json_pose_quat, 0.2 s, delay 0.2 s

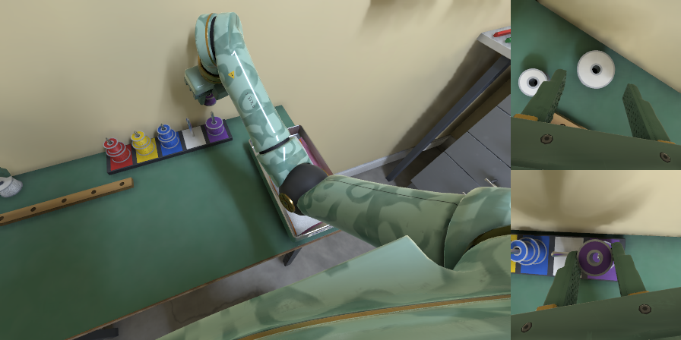R 625 -75 142, 48 13 -87, 26 -96 0, 34. L 600 467 74, 47 17 -87, 34 -94 0, 63. Base. Head -20 57. Camera 146 -24 524, 51 -19 -84, -35 -94 0
{"right": {"position": [0.625, -0.075, 0.142], "rotation": [0.036, -0.958, -0.128, -0.255], "gripper": 0.034}, "left": {"position": [0.600, 0.467, 0.074], "rotation": [0.043, -0.952, -0.168, -0.254], "gripper": 0.063}, "base": [0.000, 0.000, 0.000], "head": [-0.353, 1.001]}

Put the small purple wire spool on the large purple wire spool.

{"right": {"position": [0.625, -0.076, 0.135], "rotation": [0.033, -0.958, -0.129, -0.255], "gripper": 0.000}, "left": {"position": [0.600, 0.467, 0.075]}, "head": [-0.354, 1.001]}
